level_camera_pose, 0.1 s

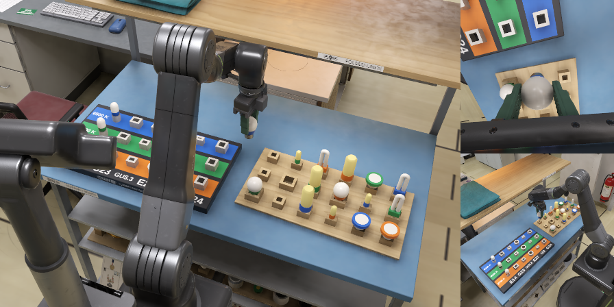R 63 949 1059, 0 100 0, 50 0 86, 43. Base. Camera 1997, 1 71 70, 100 -1 0
R516737515500600500550500586043 B500500500

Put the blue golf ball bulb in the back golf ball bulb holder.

R505737521500600500516500599033
